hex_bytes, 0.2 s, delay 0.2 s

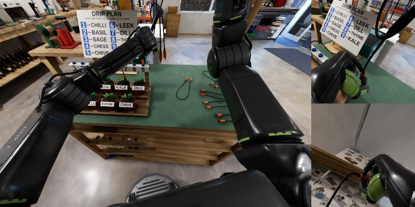R 69 -239 535, -21 0 98, 0 -100 0, 1, tips 14 34 106, 19 56 109, 7 45 63, -10 43 56, -22 42 51. L -7 221 586, 50 61 61, 75 5 -66, 5, tips 17 -31 107, 18 -59 108, 7 -43 74, -10 -41 66, -21 -39 59. Base. Camera 492, 0 74 67, 100 0 0

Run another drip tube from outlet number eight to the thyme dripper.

800800800800800800FFF800800800800800800800800800800800800800800800800800800800800800FE38018067EC8027FD7E38018007F2800800800800800800800800800
